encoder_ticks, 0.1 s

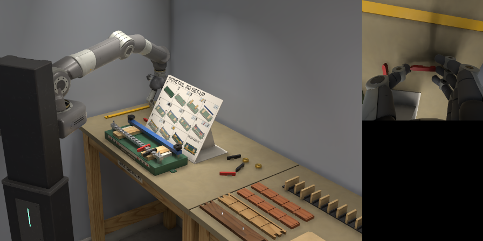R joints 18 75 23 45 -46 74 6, 796 -123 47, 0 0 -100, 89 -45 0, 63, tips 0 -44 176, 30 38 178, 0 43 178, -30 38 178. Torso joints 880. Base. Camera -1443 -1157 1053, 85 35 -40, 38 -92 0
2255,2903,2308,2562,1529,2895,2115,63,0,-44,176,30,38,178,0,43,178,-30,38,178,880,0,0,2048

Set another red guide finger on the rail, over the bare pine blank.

2265,2868,2311,2620,1535,2871,2138,48,0,-41,176,30,38,178,0,39,177,-30,38,178,880,0,0,2048
